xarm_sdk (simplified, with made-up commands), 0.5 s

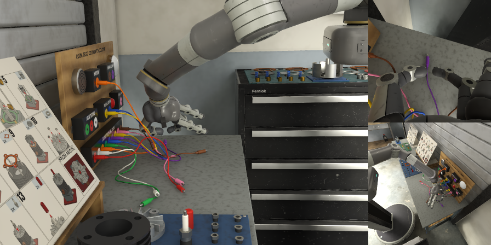R 638 -136 51, 11 -65 -75, -95 -30 12, 11, tips 0 -18 158, 30 124 157, 0 16 160, -30 125 157. Base. Camera 275 1131 411, 22 -94 -24, -97 -22 -3
arm.set_servo_cartesian([637.9, -135.7, 50.6, 170.9, -40.6, -66.5])
arm.set_gripper_position(60)
arm.move_thumb(0.0, -18.0, 157.9)
arm.move_index(30.3, 124.5, 156.9)
arm.move_middle(0.0, 16.1, 160.1)
arm.move_ring(-30.3, 125.1, 156.6)
base.move(0.0, 0.0, 0.0)

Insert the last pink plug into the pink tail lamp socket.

arm.set_servo_cartesian([646.6, -163.3, 26.4, 170.9, -40.6, -66.5])
arm.set_gripper_position(88)
arm.move_thumb(0.0, -20.6, 157.9)
arm.move_index(30.3, 124.7, 156.7)
arm.move_middle(0.0, 18.6, 160.1)
arm.move_ring(-30.3, 125.1, 156.7)
base.move(0.2, 0.0, 0.0)
